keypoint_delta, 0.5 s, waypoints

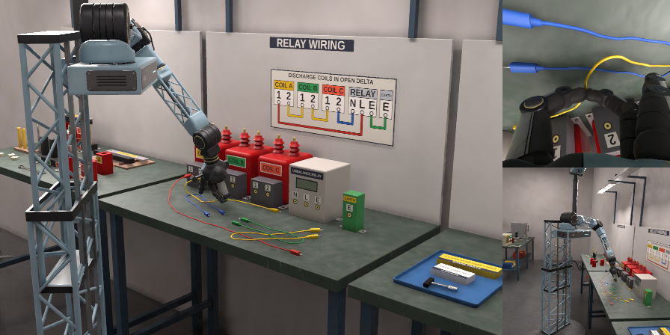R -128 732 2400, 14 95 28, -52 -17 84, 0, tips 0 -12 159, 30 108 170, 0 6 161, -30 94 177. Base. Camera 763, 0 24 97, 100 0 0

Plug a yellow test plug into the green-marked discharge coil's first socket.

R429499462512497500512494510t500513491i500500500m500480486r500500500 B500500500
